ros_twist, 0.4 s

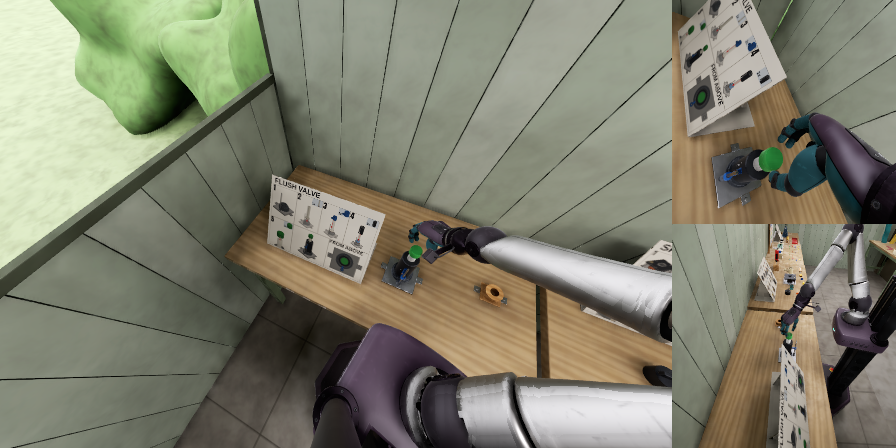R 406 173 223, 0 0 -100, 57 82 0, 44, tips 15 17 124, 24 77 125, 6 76 125, -10 40 64, -22 40 58. Base. Camera -1 195 837, 44 32 -84, 59 -81 0

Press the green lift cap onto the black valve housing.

twist: {linear: {x: 0.074, y: -0.112, z: 0.095}, angular: {x: 0.00, y: 0.00, z: 0.00}}
gripper: {position: 0.044}
thumb: {thumb_x: 0.000, thumb_y: 0.000, thumb_z: 0.000}
index: {index_x: 0.000, index_y: 0.000, index_z: 0.000}
middle: {middle_x: 0.000, middle_y: 0.000, middle_z: 0.000}
ring: {ring_x: 0.000, ring_y: 0.000, ring_z: 0.003}
little: {little_x: 0.002, little_y: -0.001, little_z: 0.004}
cmd_vel: {linear: {x: 0.000, y: 0.000}, angular: {z: 0.000}}
